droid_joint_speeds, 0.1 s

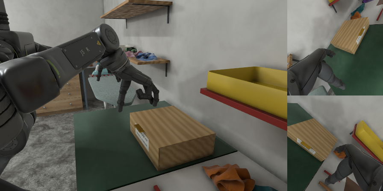R joints 67 79 -53 131 69 -76 46, 393 -295 282, 0 0 -100, 99 11 0, 96, tips 15 -12 123, 24 106 124, 6 106 126, -10 40 66, -21 39 60. L joints 65 58 -54 132 66 -80 38, 390 169 263, 0 0 -100, -87 50 0, 96, tips 15 12 123, 24 -106 124, 6 -106 125, -10 -41 66, -21 -39 60. Torso joints 330. Base. Camera 220 -794 492, 35 88 -32, 93 -37 -1

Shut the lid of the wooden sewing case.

done
